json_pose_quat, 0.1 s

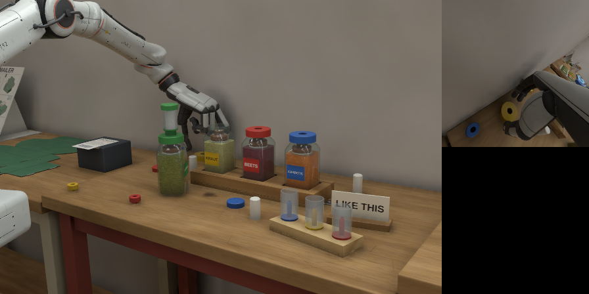R 814 -238 45, 1 -3 -100, 9 -100 3, 68, tips 21 22 177, 33 111 178, 9 111 178, -14 57 94, -31 56 85. Base. Camera -568 -695 393, 93 27 -24, 27 -96 -3
{"arm": {"position": [0.814, -0.238, 0.045], "rotation": [0.013, 0.999, 0.044, 0.006], "gripper": 0.068, "thumb": [0.021, 0.022, 0.177], "index": [0.033, 0.111, 0.178], "middle": [0.009, 0.111, 0.178], "ring": [-0.014, 0.057, 0.094], "little": [-0.031, 0.056, 0.085]}, "base": [0.000, 0.000, 0.000]}

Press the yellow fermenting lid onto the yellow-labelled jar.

{"arm": {"position": [0.814, -0.238, 0.042], "rotation": [0.011, 0.999, 0.045, 0.006], "little": [-0.030, 0.056, 0.085]}}
